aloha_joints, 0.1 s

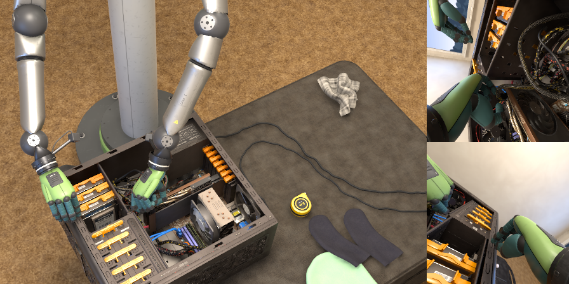R joints 36 6 -21 30 102 -23 -93, 704 -129 678, 37 24 -90, 78 44 44, 0, tips 11 46 121, 22 49 125, 3 54 126, -13 51 122, -27 53 110. L joints 52 5 -108 31 25 -9 21, 656 80 614, 41 31 -86, -51 86 6, 11, tips 17 -29 106, 17 -66 108, 6 -44 74, -10 -39 64, -22 -39 57. Camera 1533 134 2211, -57 6 -82, 3 100 5
[0.911, 0.084, -1.891, 0.539, 0.431, -0.150, 0.366, 0.12, 0.017, -0.029, 0.106, 0.017, -0.066, 0.108, 0.006, -0.044, 0.074, -0.010, -0.039, 0.064, -0.022, -0.039, 0.057, 0.628, 0.106, -0.362, 0.519, 1.780, -0.398, -1.629, 0.00, 0.011, 0.046, 0.121, 0.022, 0.049, 0.125, 0.003, 0.054, 0.126, -0.013, 0.051, 0.122, -0.027, 0.053, 0.110]

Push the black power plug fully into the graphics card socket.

[0.864, 0.097, -1.746, 0.535, 0.259, -0.126, 0.373, 0.06, 0.018, -0.032, 0.106, 0.018, -0.063, 0.107, 0.006, -0.044, 0.074, -0.010, -0.040, 0.065, -0.022, -0.039, 0.058, 0.628, 0.106, -0.362, 0.519, 1.780, -0.398, -1.629, 0.00, 0.012, 0.046, 0.121, 0.022, 0.048, 0.125, 0.004, 0.051, 0.125, -0.013, 0.051, 0.122, -0.027, 0.053, 0.109]
